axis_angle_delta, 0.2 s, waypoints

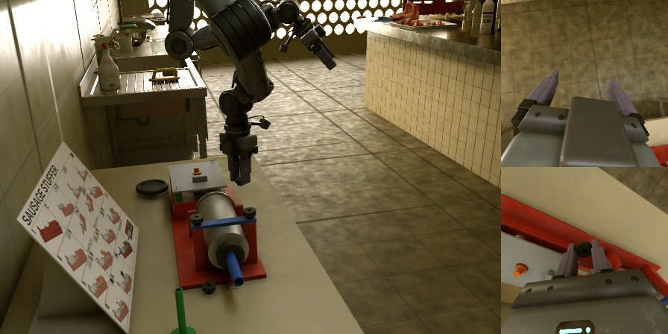R 197 -147 115, 0 0 -100, 78 -63 0, 29. L 466 275 347, 64 6 -77, -3 -99 -10, 94. Base. Camera 320 -1405 643, -7 93 -37, 100 6 -4

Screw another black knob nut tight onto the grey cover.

right position: -2.6 4.4 1.9; rotation: 0.00 0.00 1.00 15.1; gripper: 1.5
left position: 0.0 0.0 0.0
base: 0.0 0.0 0.0
